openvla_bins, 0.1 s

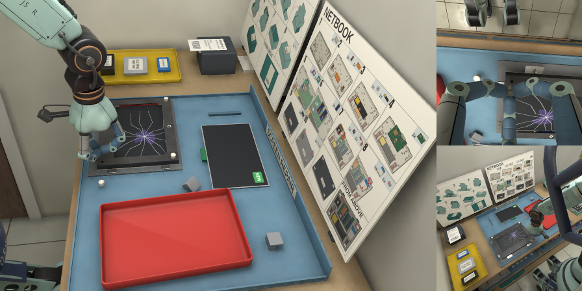R -262 17 906, -6 76 65, 27 -62 74, 6, tips 0 -11 131, 11 7 132, -7 5 132. Base. Camera 662, 6 -77 -64

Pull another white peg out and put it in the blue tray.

131 142 113 127 132 130 39 128 128 128 128 128 128 128 128 128 128 128 128
